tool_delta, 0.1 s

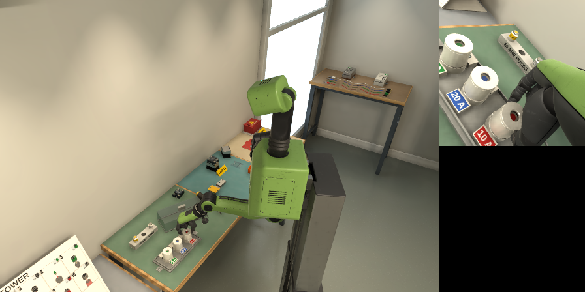R -134 1164 1084, 0 100 0, -99 0 14, 15, tips -3 26 121, 19 68 125, 7 45 69, -10 42 61. Base. Camera 1219, 1 53 85, 100 -2 0

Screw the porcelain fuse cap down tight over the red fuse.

R497498498501500502485t522505500i497493498m500500500r500500500 B500500500
